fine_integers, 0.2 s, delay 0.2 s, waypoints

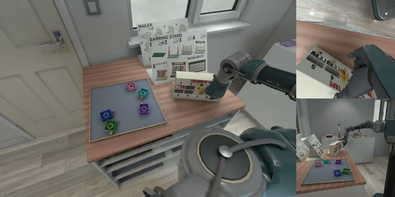R 162 -651 964, 44 -68 -59, -32 50 -81, 72, tips 15 -12 123, 15 105 124, 6 44 74, -10 40 66, -21 39 59. Base. Head -50 48. Camera 100 -67 1421, 43 -51 -74, -77 -64 0
16171,-65136,96371,-7362,24854,-12600,7161,1496,-1223,12297,1519,10493,12396,581,4382,7447,-988,4030,6618,-2093,3914,5939,0,0,0,-8720,8330

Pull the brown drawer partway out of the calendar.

16017,-65265,95971,-8858,24832,-11972,4886,1499,448,12410,1524,9041,12541,573,4403,7395,-994,4038,6668,-2084,3946,5890,7,-9,2,-8655,8338
